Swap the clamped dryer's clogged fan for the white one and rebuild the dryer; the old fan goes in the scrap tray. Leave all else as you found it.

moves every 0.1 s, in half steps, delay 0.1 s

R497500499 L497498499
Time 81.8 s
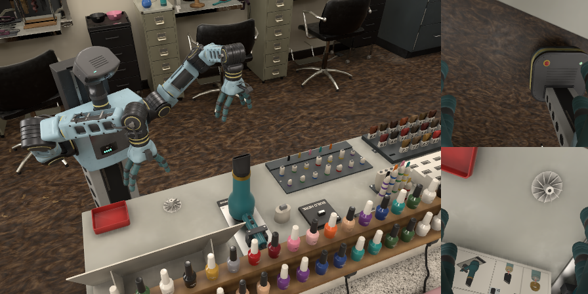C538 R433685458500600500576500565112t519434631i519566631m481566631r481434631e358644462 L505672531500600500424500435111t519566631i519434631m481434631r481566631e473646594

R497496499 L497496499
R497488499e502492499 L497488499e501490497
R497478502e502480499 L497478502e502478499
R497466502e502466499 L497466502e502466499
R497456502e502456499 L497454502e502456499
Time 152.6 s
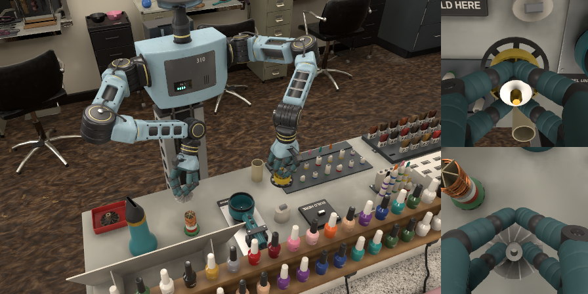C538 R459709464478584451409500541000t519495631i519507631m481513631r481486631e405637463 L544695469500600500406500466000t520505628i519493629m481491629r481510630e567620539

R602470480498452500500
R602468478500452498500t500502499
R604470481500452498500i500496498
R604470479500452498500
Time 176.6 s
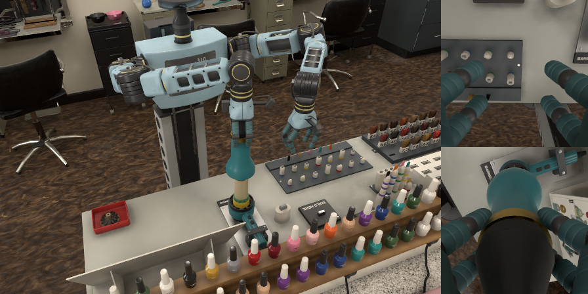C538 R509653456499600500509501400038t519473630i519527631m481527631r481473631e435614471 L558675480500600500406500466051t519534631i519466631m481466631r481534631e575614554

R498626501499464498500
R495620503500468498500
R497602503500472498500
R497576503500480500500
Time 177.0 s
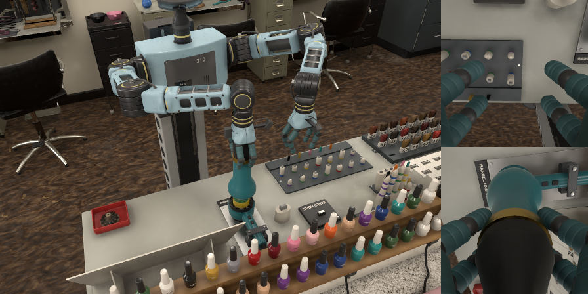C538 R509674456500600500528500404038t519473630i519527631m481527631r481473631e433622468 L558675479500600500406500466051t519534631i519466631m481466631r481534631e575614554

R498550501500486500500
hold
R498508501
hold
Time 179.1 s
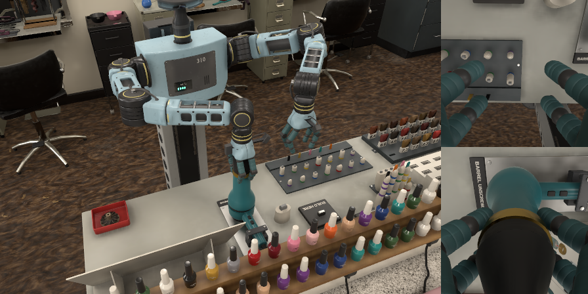C538 R509684456500600500534500406036t520475630i519527631m481526630r481474630e433627467 L557675479500600500406500466051t519534631i519466631m481466631r481534631e575614554

hold
hold
R498502501500510500500
R498500501500522500500
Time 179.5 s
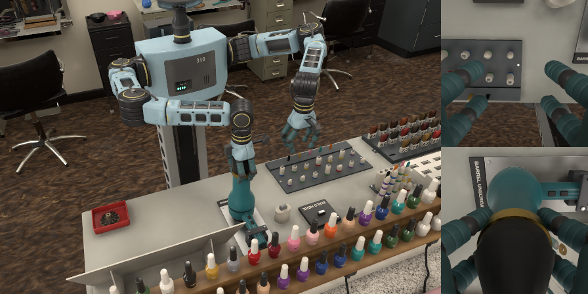C538 R509684456500600500534500406036t520475630i519526630m481526630r481474630e433627467 L557675479500600500406500466051t519534631i519466631m481466631r481534631e575614554

R498500501500536500500
R498500501500548500500
R498500501500574498500
R498502501500602498500
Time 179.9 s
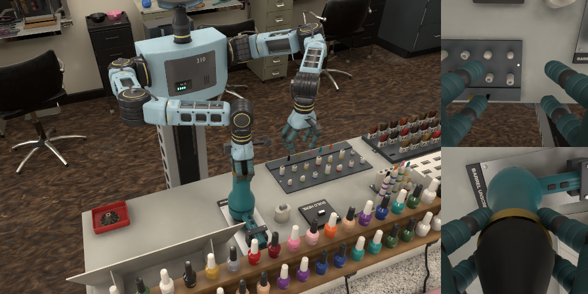C538 R508684456500600500507500400036t520475630i519526630m481526630r481474630e433627467 L557675479500600500406500466051t519534631i519466631m481466631r481534631e575614554

R498502501500622498500
R498502501500630500500
R498502501500632500500
R498502501500634500500
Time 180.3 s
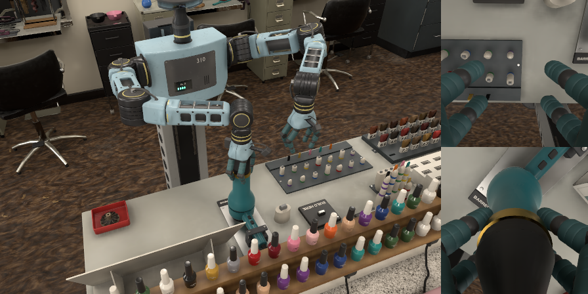C538 R509684456500600500439500421036t520475630i519526630m481526630r481474630e433626467 L557675479500600500406500466051t519534631i519466631m481466631r481534631e575614554

R498502501500634498500i501458477m501458477r501542477e504492501
R498502501500634498500i501457477m501458477r501542477
R498502501500632498500i501457477m501458477r501542477
R498502501500632500500i501457476m501458477r501542477
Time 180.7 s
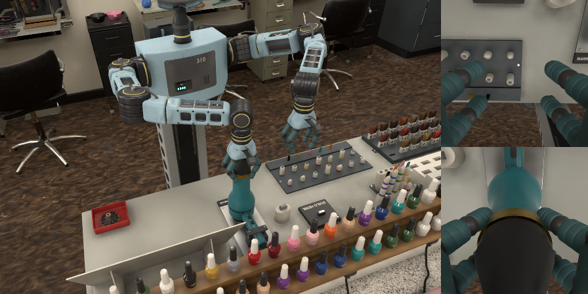C538 R509684456500600500401500486036t520475630i519526630m481526630r481474630e432625468 L557675479500600500406500466051t519534631i519466631m481466631r481534631e575614554

R498502501500634500500i501457476m501458477r501542477
R498502501500634500500i501458476m501458477r501542477
R498502501500634500500i501457476m501458477r501542477
R498502501500634500500i501457477m501458477r501542477
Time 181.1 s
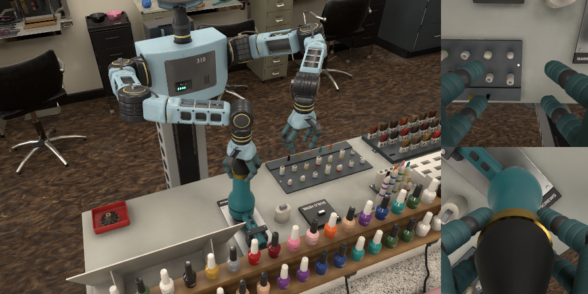C538 R509685456500600500414500551036t520475630i519526630m481526630r481474630e433624468 L557675479500600500406500466051t519534631i519466631m481466631r481534631e575614554

R498502501500634500500i502458476m502458477r502542477
R498502501500634500500i502457476m502458477r502542477
R498502501498632500500t498527489i502457476m502458477r502542477
R498502501500632500500i502457476m502458477r502542477
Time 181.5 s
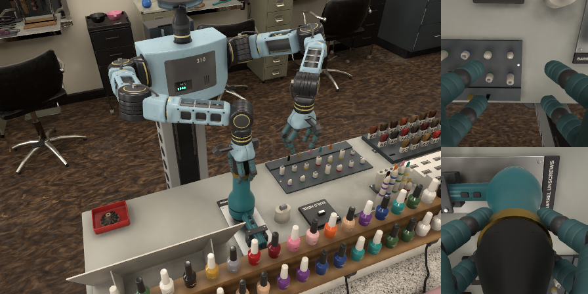C538 R509685456500600500475500597036t520475630i519526630m481526630r481474630e433624468 L557675479500600500406500466051t519534631i519466631m481466631r481534631e575614554

R498502501500632500500i502457476m502458477r502542477e505490503
R498502501500632500500t499527489i502458476m502458477r502542477
R498502501500622500500i502458476m502458477r502542477
R498502501500604500500t499521493i501466485m501466485r502533485
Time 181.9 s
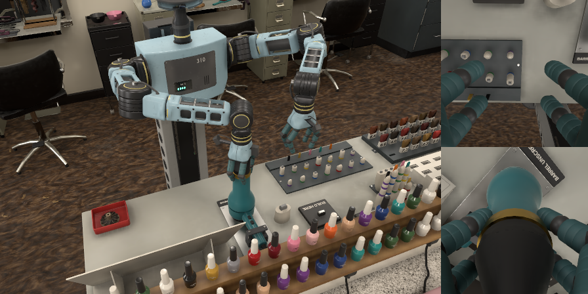C538 R509685456500600500549500587036t519474630i519526630m481526630r481474630e433622468 L557675479500600500406500466051t519534631i519466631m481466631r481534631e575614554

R498500501500568500500t500507498i501488497m501488497r501512497
R498496501t500499500i500501500m500501500r500499500
R498480501500500500500t500497500i500503500m500503500r500497500
R498466501500476500500t500496500i500505500m500505500r500496500
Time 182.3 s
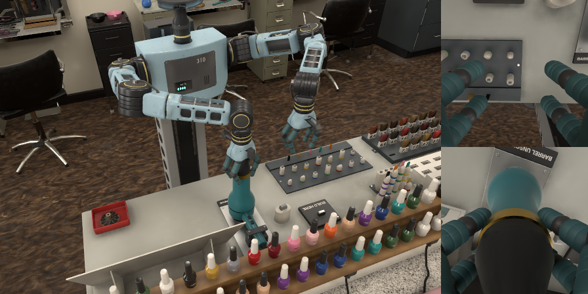C538 R509684456500600500578500563041t519472630i519529631m481529631r481472631e433621468 L557675479500600500406500466051t519534631i519466631m481466631r481534631e575614554

R498464501500446500500t500491501i500509500m500509500r500491500
R497476503500418500500t499491501i500508500m500509500r500490500
R497492503500394500500r500493500
R498500501500378500500t500498500i500502500m500502500r500498500
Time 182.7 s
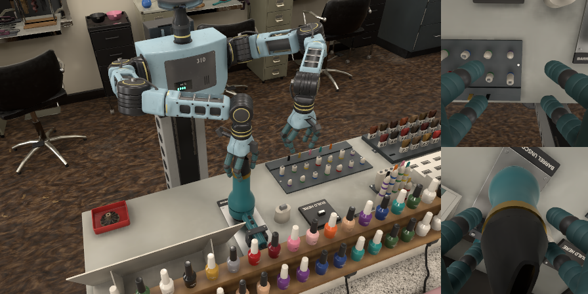C538 R509680456500600500554500584058t519463631i519537631m481537631r481463631e433619469 L557675479500600500406500466051t519534631i519466631m481466631r481534631e575614554

R498500500498370500500t500501500
R498498501498366500500i500499500
R497498503500366500500
R496498501500366500500
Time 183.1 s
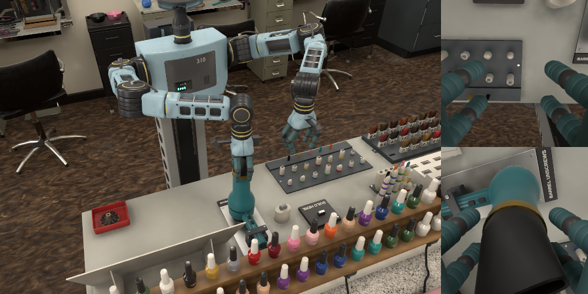C538 R509680456500600500482500598059t519463631i519538631m481538631r481463631e433621468 L557675479500600500406500466051t519534631i519466631m481466631r481534631e575614554

R498500501500366500500
R498500501500366500500
R498500501500366500500
R498498501498366500500
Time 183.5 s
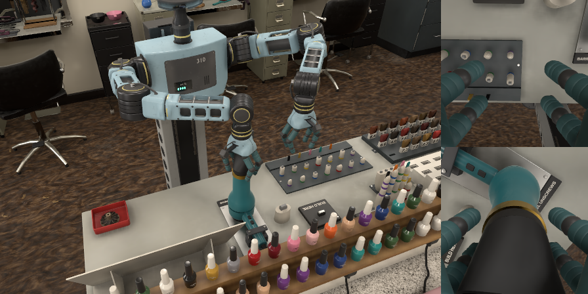C538 R509680456500600500418500557058t519463631i519537631m481538631r481463631e433623468 L557675479500600500406500466051t519534631i519466631m481466631r481534631e575614554

R498498501499366498500
R498500501500366498500
R496500501500364500500
R498500501500364500500e504504501
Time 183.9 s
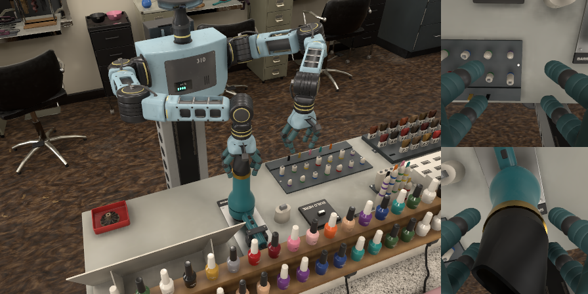C538 R509680456500600500402500482058t519463631i519537631m481538631r481463631e432624468 L557675479500600500406500466051t519534631i519466631m481466631r481534631e575614554

R498498501500366500500
R498498501500366500500
R498498501500366500500
R498500501500366500500
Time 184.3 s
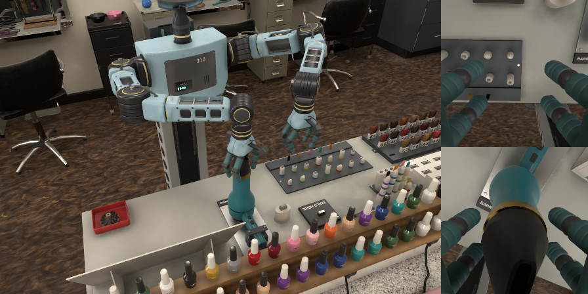C538 R509680456500600500443500418058t519463631i519537631m481538631r481463631e433625468 L557675479500600500406500466051t519534631i519466631m481466631r481534631e575614554

R498500501500366500500
R498498501500368498500
R498498501500378498500
R496502501500394500500
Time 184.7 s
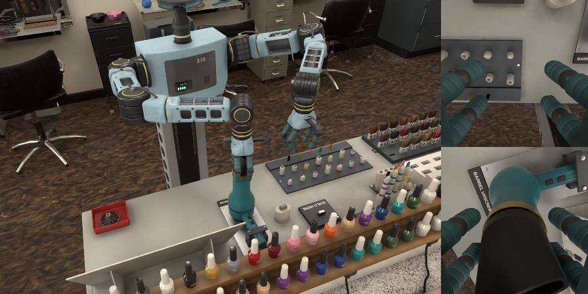C538 R509680456500600500526500403058t519463631i519537631m481538631r481463631e433626467 L557675479500600500406500466051t519534631i519466631m481466631r481534631e575614554

R496518501500420500500
R498532501500444500500t500506500i500494500m500494500r500506500
R498532501500470500500t500512500i500488500m500488500r500512500
R498520501t500512500i500488500m500488500r500512500
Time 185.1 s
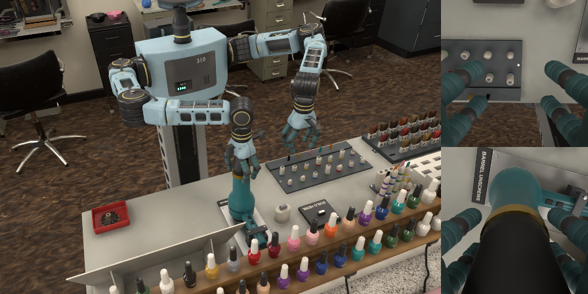C538 R509683456500600500559500419053t519466631i519535631m481535631r481465631e433628467 L557675479500600500406500466051t519534631i519466631m481466631r481534631e575614554

Rt500512500i500488500m500488500r500512500
Rt500505499i500493499m500493499r500507499
Rt500516494i500474491m500475491r500525491
Rt500527488i500459479m500459480r500539480
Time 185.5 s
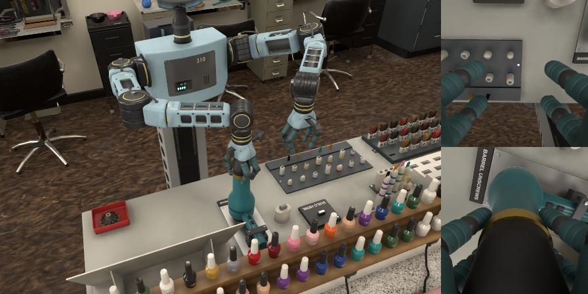C538 R508685456500600500562500421039t519473631i519529631m481529631r481473631e433629467 L557675479500600500406500466051t519534631i519466631m481466631r481534631e575614554

Rt500529486i500456475m500456476r500543476
Rt500525490i500460481m500461481r500538481
R498500501500508500500t499527488i500457477m500458477r500541477
R498500501500522500500
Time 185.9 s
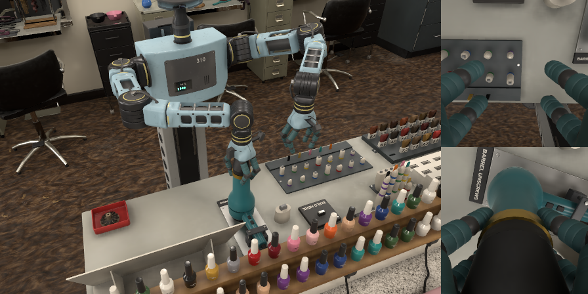C538 R508685456500600500562500421036t520475630i519527631m481527630r481474630e433629467 L557675479500600500406500466051t519534631i519466631m481466631r481534631e575614554

R498500501500552498500
R498500501500586498500t499525490i500460479m500461480r500538480
R498500501500614500500t499519493i500468486m500468487r500530487
R498500501500628500500t499520493i500467485m500467486r500532486e506494501
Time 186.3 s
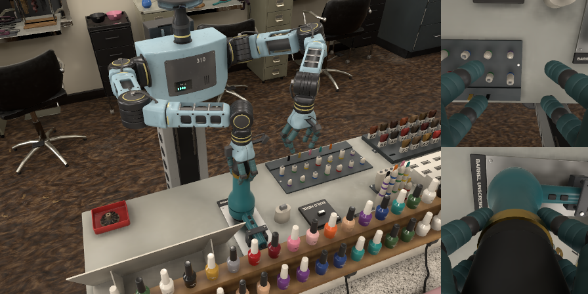C538 R509685456500600500533500405036t519475630i519527631m481527630r481474630e432629467 L557675479500600500406500466051t519534631i519466631m481466631r481534631e575614554

R498500501500632500500t499523491i500463482m500463483r500536483
R498500501500634498500t499526489i500459478m500459479r500540479
R498500501500634498500t499528488i500457476m500458477r500541477
R498500501500634500500
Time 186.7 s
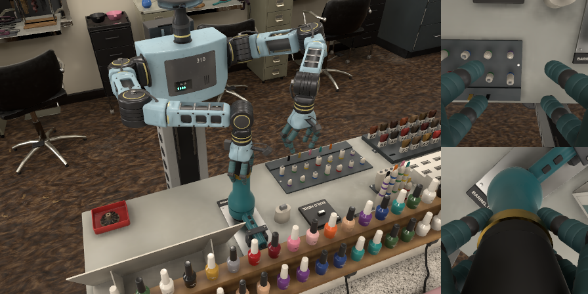C538 R509685456500600500458500409036t519475630i519527631m481527630r481474630e433628467 L557675479500600500406500466051t519534631i519466631m481466631r481534631e575613554

R498500501500634500500
R498500501500634500500
R496500501500634500500
R496500501500634500500
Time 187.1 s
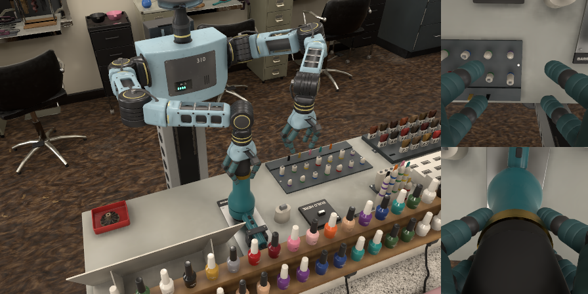C538 R509685456500600500406500465036t519475630i519527631m481527630r481474630e433627467 L557675479500600500406500466051t519534631i519466631m481466631r481534631e575613554

R498500501500636500500e501490502
R498500501500636500500
R498500501498634500500
R498500501500634500500
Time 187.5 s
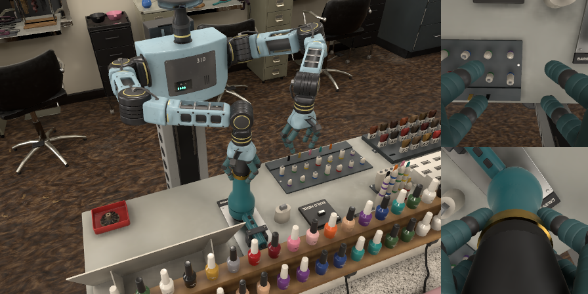C538 R509686456500600500414500551036t519475630i519527630m481527630r481474630e433626468 L557675479500600500406500466051t519534631i519466631m481466631r481534631e575613554

R498500501500634500500
R498500501500634500500
R497500503500634500500
R497500503500634500500
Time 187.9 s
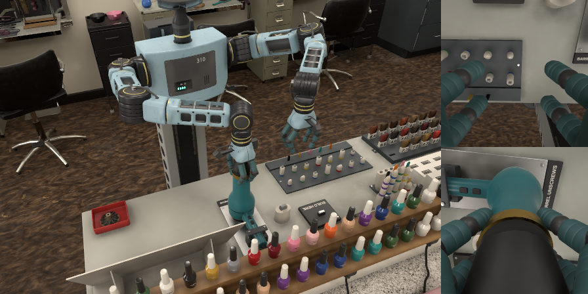C538 R509686456500600500465500594036t519475630i519527630m481527630r481474630e433625468 L557675479500600500406500466051t519534631i519466631m481466631r481534631e575613554

R498500501500634500500
R498500501500634500500
R498500501500628500500
R498500501500614500500
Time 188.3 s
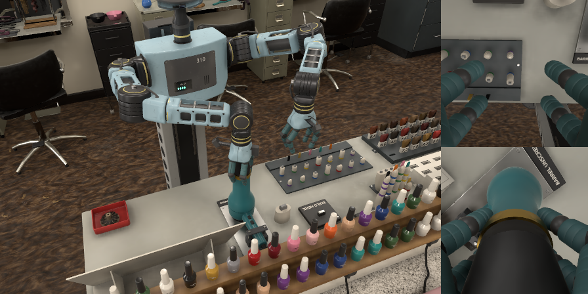C538 R509686456500600500549500587036t519475630i519527630m481527630r481474630e433624468 L557675479500600500406500466051t519534631i519466631m481466631r481534631e575613554

R498500501500586500500t500514496i500476492m500476492r500523492
R498498501500552500500t500499500i500501500m500499500r500501500
R498488501500516500500t500498500i500502500m500502500r500498500
R498470501500490500500t500496500i500504500m500504500r500496500
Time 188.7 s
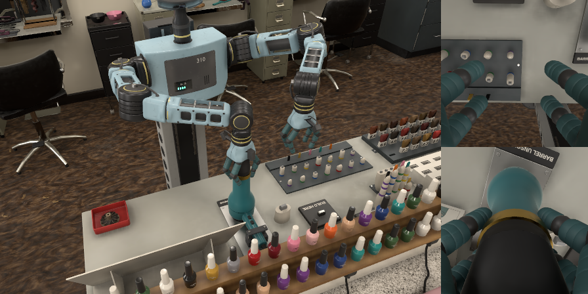C538 R509686456500600500578500563039t519473630i519528631m481528631r481473631e433623468 L557675479500600500406500466051t519534631i519466631m481466631r481534631e575613554

R498462501500462500500t500492500i500508500m500508500r500491500
R497470503500432500500t499490501i500508500m500509500r500490500
R497486503500404500500t499492501i500507500m500508500
R498496501500384500500t499497501i500503500m500503500r500497500
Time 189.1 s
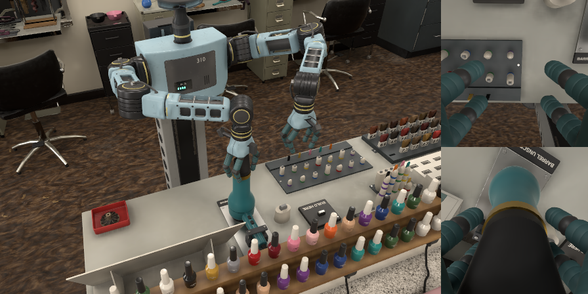C538 R509681456500600500560500580056t519464631i519536631m481536631r481464631e432622468 L557675479500600500406500466051t519534631i519466631m481466631r481534631e575613554

R498500500500374500500
R498500501500368500500i500499500m500499500
R498500501500366500500t500501500
R498498501500366500500
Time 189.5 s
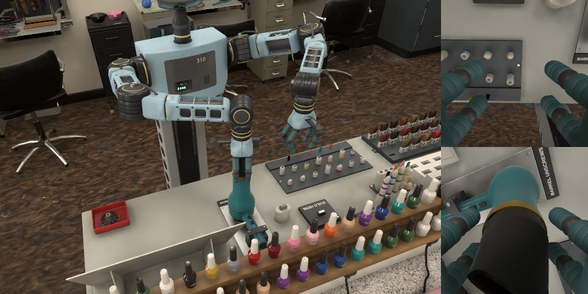C538 R509681456500600500482500598059t518463631i519537631m481538631r481462631e432623468 L557675479500600500406500466051t519534631i519466631m481466631r481534631e575613554

R498498501498366500500
R498498501498366500500
R496500501500366500500
R496500501500366500500
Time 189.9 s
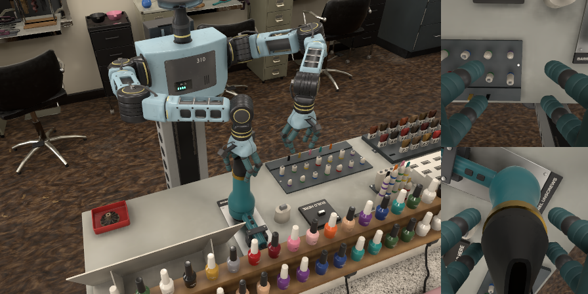C538 R509681456500600500418500557058t518463631i519537631m481537631r481462631e433625468 L557675479500600500406500466051t519534631i519466631m481466631r481534631e575613554

R498500501500366500500
R498498501500366498500
R498498501500364500500
R498498501500364500500
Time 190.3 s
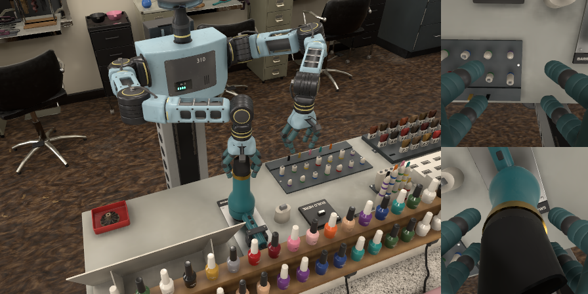C538 R509681456500600500402500482058t518463631i519537631m481537631r481462631e432626467 L557675479500600500406500466051t519534631i519466631m481466631r481534631e575613554

R498498501500366500500
R498500501500366498500
R498500501500366498500
R498500501500366498500
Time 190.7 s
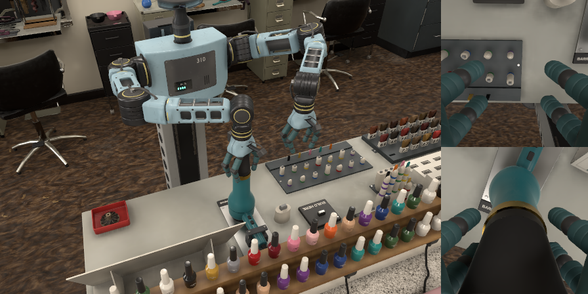C538 R509681456500600500443500418058t518463631i519537631m481537631r481462631e432627467 L557675479500600500406500466051t519534631i519466631m481466631r481534631e575613554

R498498501498366500500
R498498501498366500500
R498498501500372500500
R498498501500384500500
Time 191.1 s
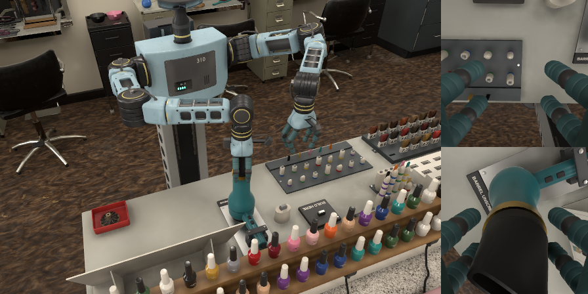C538 R509681456500600500517500402058t518463631i519537631m481537631r481462631e432627467 L557675479500600500406500466051t519534631i519466631m481466631r481534631e575613554

R498510501500408500500
R496528501500432500500
R496534501500458500500t500512500i500488500m500488500r500512500
R498526501
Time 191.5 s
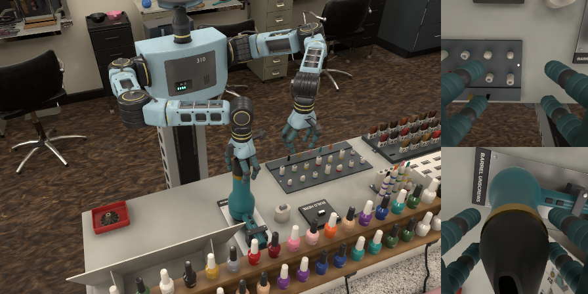C538 R509683456500600500557500418058t518463631i519537631m481537631r481463631e432628467 L557675479500600500406500466051t519534631i519466631m481466631r481534631e575613554

R498512501t500512500i500488500m500488500r500512500
Rt500501500i500496500m500496500r500504500
R498502501500500500500t500512496i500483495m500483495r500517495
Rt500523491i500465485m500466486r500533486
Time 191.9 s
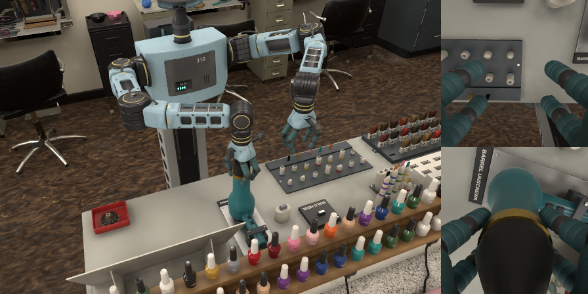C538 R509686456500600500562500421040t518472631i519528631m481528631r481472631e432630467 L557675479500600500406500466051t519534631i519466631m481466631r481534631e575613554

Rt500532485i500455475m500455475r500544476
Rt500530486m500457476r500542477
R498500501500502500500i500457477m500457477
R498500501500516500500t499528488e504496501
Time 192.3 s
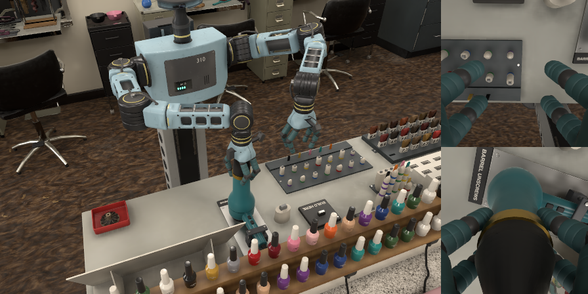C538 R509686456500600500562500421036t519475630i519527630m481527630r481474630e432630467 L557675479500600500406500466051t519534631i519466631m481466631r481534631e575613554

R498500501500536500500i500457476r500541478
R498500501500570500500
R498500501500602500500t499523491i500463483m500464483r500535484
R498500501500622500500t499520493i500468487m500469487r500530488
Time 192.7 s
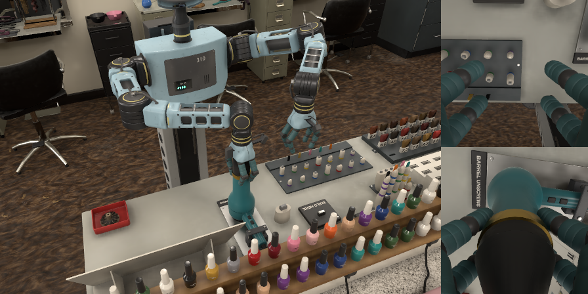C538 R509686456500600500540500408036t519475630i519527630m481527630r481474630e432629467 L557675479500600500406500466051t519534631i519466631m481466631r481534631e575613554

R498500501500632498500t499523492i500464484m500465484r500534485
R498500501500634498500t499526490i500460480m500461481r500538482
R498500501500634498500t499529488i500457476m500457477r500542478
R498500501500634500500e501494502
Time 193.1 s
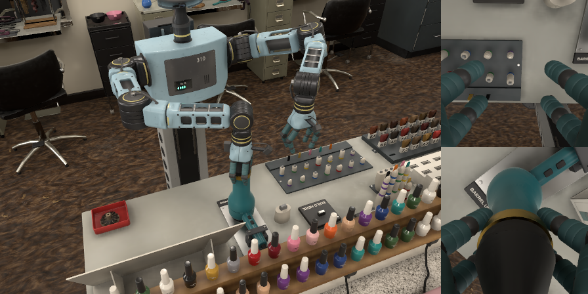C538 R509686456500600500466500406036t519474630i519527630m481527630r481474630e432629467 L557675479500600500406500466051t519534631i519466631m481466631r481534631e575613554

R498500501500634500500
R498500501500636500500
R498500501500636498500
R498500501500634498500
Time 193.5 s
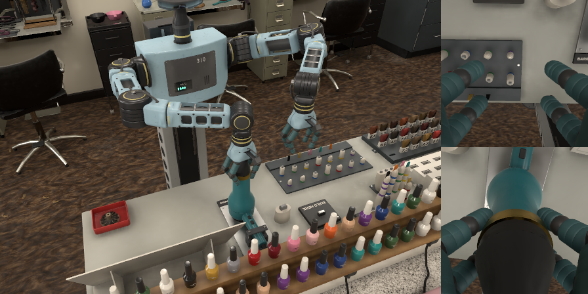C538 R509686456500600500406500466036t519475630i519526630m481527630r481474630e433628467 L557675479500600500406500466051t519534631i519466631m481466631r481534631e575614554

R496500501500634498500
R498500501500634500500
R498500501500632500500
R498500501500622500500
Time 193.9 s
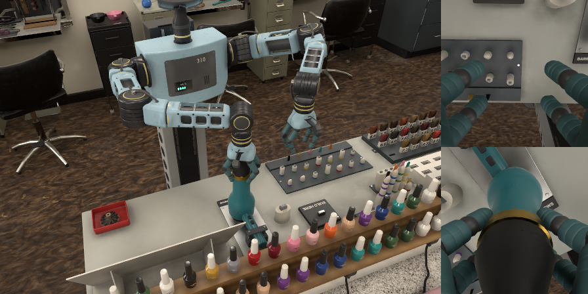C538 R509686456500600500409500542036t519475630i519526630m481527630r481474630e433628467 L557675479500600500406500466051t519534631i519466631m481466631r481534631e575614554

R498500501500608500500
R498500501500592500500
R498500501500578500500
R498500501498564500500t499526490i501461480m501461480r501538481
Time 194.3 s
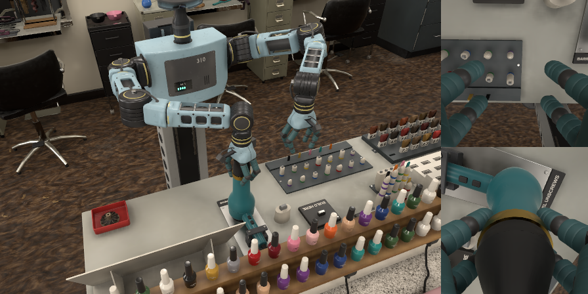C538 R509686456500600500442500582036t519474630i519526630m481527630r481474630e433627467 L557675479500600500406500466051t519534631i519466631m481466631r481534631e575614554

R498500501498552500500t499528488i501457477m501457477r501541478
R497500503500542500500i501457476m501457477r501541478
R498500501500534500500i501457476m501457477r501541478
R498500501500524500500m501457477r501541478
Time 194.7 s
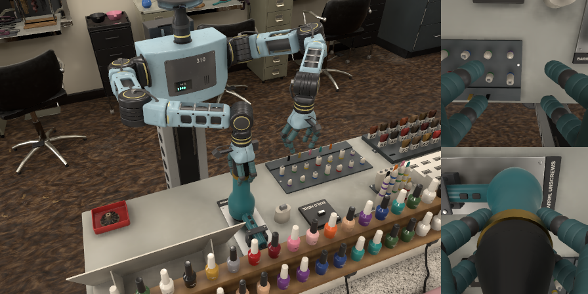C538 R509686456500600500470500595036t519474630i519526630m481527630r481474630e433627467 L557675479500600500406500466051t519534631i519466631m481466631r481534631e575614554

hold
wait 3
R498498501t500515496i500476492m500476492r500523492
Rt500499500i500499500m500501500r500501500
Rt500498500i500502500m500502500r500498500
